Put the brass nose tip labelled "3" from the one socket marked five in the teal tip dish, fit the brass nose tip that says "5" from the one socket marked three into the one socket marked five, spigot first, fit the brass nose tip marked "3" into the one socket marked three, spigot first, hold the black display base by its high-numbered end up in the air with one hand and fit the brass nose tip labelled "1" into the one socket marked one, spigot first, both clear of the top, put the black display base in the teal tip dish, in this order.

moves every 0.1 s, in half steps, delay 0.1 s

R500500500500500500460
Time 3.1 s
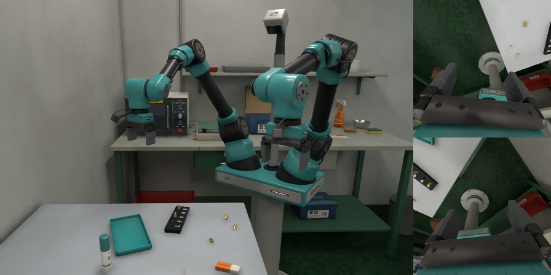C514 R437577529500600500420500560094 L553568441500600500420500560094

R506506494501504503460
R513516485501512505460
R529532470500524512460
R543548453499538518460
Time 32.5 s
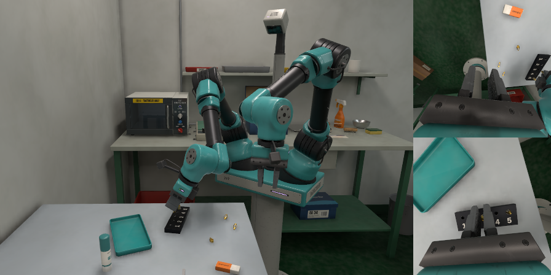C514 R471619476451587508515500599010 L543582441498600495404500529028

R500510500
hold
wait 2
R500502500501500503500
R501506498502500504500
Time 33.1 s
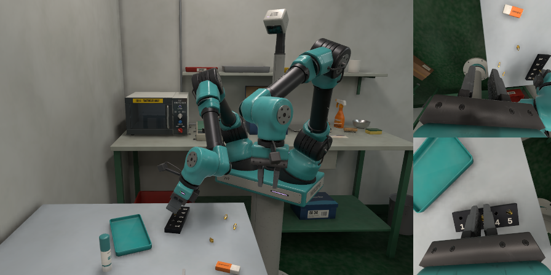C514 R472620476451587508515500599010 L543582441498600495404500529028

R501508498502500504500
R501508498
R500510500501500503500
R500512500
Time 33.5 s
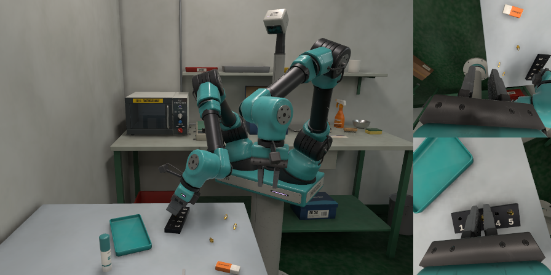C514 R472622476448585509515499599010 L543582441498600495404500529028

R500514500
R500516500
hold
L500500500
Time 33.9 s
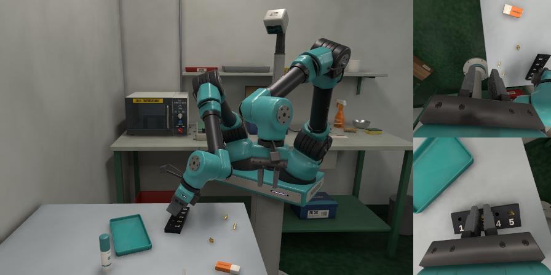C514 R472622476447585509515499599010 L543582441498600495404500529028

R499508502
hold
R500500500501500498510
hold
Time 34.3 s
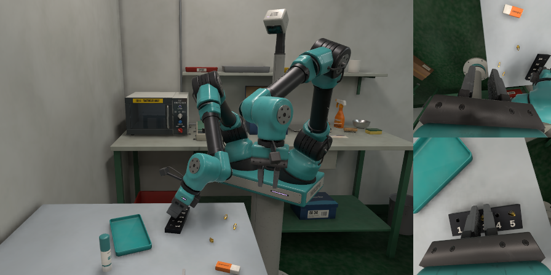C514 R472624476448585509515499599010 L543582441498600495404500529028

R500500500500500500500
hold
hold
hold
R500490500
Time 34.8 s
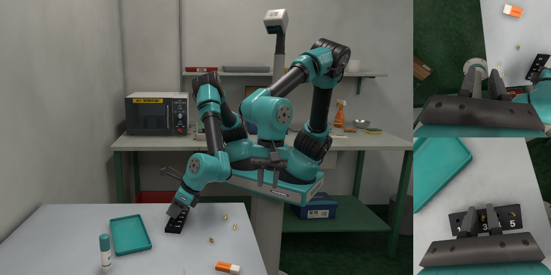C514 R472624476448585509515499599020 L543582441498600495404500529028

R500480500500500500540
R500472500500498500540
R502472501501494498540
R503480506505478491540 L499504502
